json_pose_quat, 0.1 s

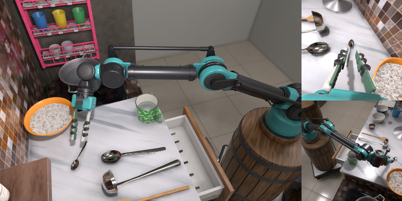R 968 556 227, -20 72 -67, 96 27 0, 27. Camera 472 882 1000, 31 -60 -74, -89 -46 -1
{"arm": {"position": [0.968, 0.556, 0.227], "rotation": [0.324, -0.552, -0.728, -0.246], "gripper": 0.027}}

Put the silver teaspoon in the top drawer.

{"arm": {"position": [0.968, 0.558, 0.223], "rotation": [0.320, -0.554, -0.727, -0.250]}}
